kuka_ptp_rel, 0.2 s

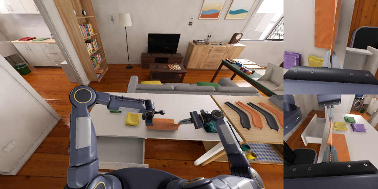R joints 73 95 104 85 -52 93 -83, 456 -269 983, 0 91 -43, 98 8 16, 2. L joints -1 53 45 102 -69 59 -9, 453 -34 976, 21 -9 -97, -98 -1 -21, 3. Torso joints 575. Base. Camera 57 3 1597, 75 4 -66, 5 -100 0

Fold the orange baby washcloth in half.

R: PTP_REL {A1 1.64, A2 0.44, A3 -0.80, A4 1.78, A5 -0.73, A6 -0.58, A7 -0.14}
R: GRIP(0.0)
L: PTP_REL {A1 -0.41, A2 0.14, A3 -0.77, A4 1.80, A5 -1.11, A6 -1.23, A7 2.14}
L: GRIP(5.6)
